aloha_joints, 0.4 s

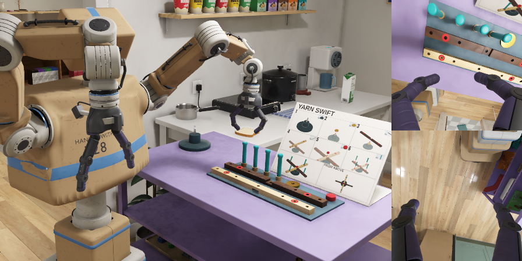R joints 158 21 -137 90 -80 59 48, 374 -288 326, 0 0 -100, 0 100 0, 126, tips 0 -74 146, 0 74 147. L joints 139 7 104 102 65 43 -15, 290 524 197, 0 -10 -100, 100 10 -1, 55, tips 0 36 135, 0 -36 136. Torso joints 433. Base. Camera 1021 -933 705, -52 80 -30, 83 55 1
[2.418, 0.128, 1.821, 1.773, 1.140, 0.743, -0.253, 0.44, 0.000, 0.036, 0.135, 0.000, -0.036, 0.136, 2.762, 0.361, -2.395, 1.576, -1.402, 1.021, 0.838, 1.00, 0.000, -0.074, 0.146, 0.000, 0.074, 0.147, 0.433, 0.000, 0.000, 0.000]

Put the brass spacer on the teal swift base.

[2.222, 0.124, 2.013, 1.536, 1.017, 0.619, -0.026, 0.44, 0.000, 0.037, 0.135, 0.000, -0.036, 0.135, 2.762, 0.361, -2.396, 1.577, -1.403, 1.022, 0.838, 1.00, 0.000, -0.074, 0.146, 0.000, 0.074, 0.147, 0.433, 0.000, 0.000, 0.000]
